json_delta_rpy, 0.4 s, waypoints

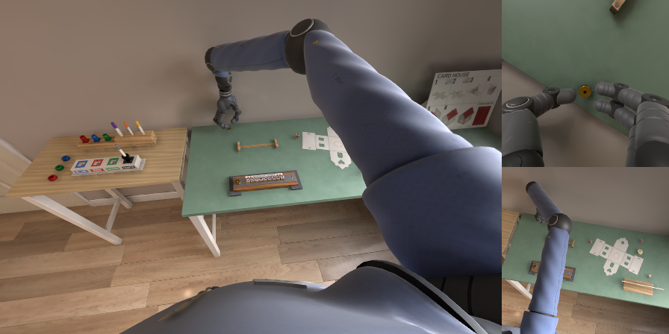R 980 -2 832, -2 0 -100, -53 85 1, 28, tips 0 -26 159, 15 25 160, -15 25 161. Base. Camera 135 -12 1497, 62 -8 -78, -14 -99 0

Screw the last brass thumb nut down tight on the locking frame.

{"arm": {"position": {"x": 6.2, "y": 1.2, "z": -2.0}, "rotation": {"roll": -0.3, "pitch": -0.8, "yaw": 0.0}, "thumb": {"thumb_x": 0.0, "thumb_y": -0.2, "thumb_z": 0.0}, "index": {"index_x": 0.0, "index_y": 0.3, "index_z": 0.1}, "middle": {"middle_x": 0.0, "middle_y": 0.1, "middle_z": -0.1}}}
